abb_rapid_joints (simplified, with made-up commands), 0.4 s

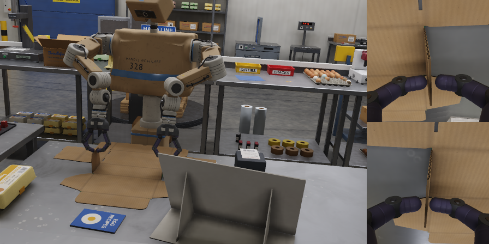R joints 88 5 -114 69 -57 -9 62, 514 -118 67, 31 3 -95, -5 100 1, 8, tips 0 -15 130, 0 10 130. L joints 87 16 -110 79 -60 -16 65, 502 175 66, 31 0 -95, -4 100 -1, 9, tips 0 16 130, 0 -9 131. Torso joints 547. Base. Camera 1950 437 693, -95 -13 -30, -15 99 6
T_ROB_R: MoveAbsJ [88.4,5.3,-114.0,68.5,-57.4,-9.3,61.9], v10, fine, tool0;
T_ROB_R: g_MoveTo 8.4;
T_ROB_R: Set_thumb [0.0,-15.5,130.2];
T_ROB_R: Set_index [0.0,9.5,130.4];
T_ROB_L: MoveAbsJ [87.3,15.9,-110.1,78.8,-60.4,-15.9,65.1], v10, fine, tool0;
T_ROB_L: g_MoveTo 8.6;
T_ROB_L: Set_thumb [0.0,16.5,129.8];
T_ROB_L: Set_index [0.0,-8.7,130.7];
Set_torso [547.0];
Set_base [0.0,0.0,0.0];

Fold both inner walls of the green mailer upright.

T_ROB_R: MoveAbsJ [94.0,20.1,-112.0,85.6,-62.0,-3.6,63.0], v200, fine, tool0;
T_ROB_R: g_MoveTo 41.2;
T_ROB_R: Set_thumb [0.0,-29.5,131.2];
T_ROB_R: Set_index [0.0,28.5,130.4];
T_ROB_L: MoveAbsJ [91.5,30.5,-107.1,93.5,-66.2,-8.8,64.8], v200, fine, tool0;
T_ROB_L: g_MoveTo 41.5;
T_ROB_L: Set_thumb [0.0,29.5,130.8];
T_ROB_L: Set_index [0.0,-28.7,130.7];
Set_torso [545.4];
Set_base [0.0,0.1,0.0];
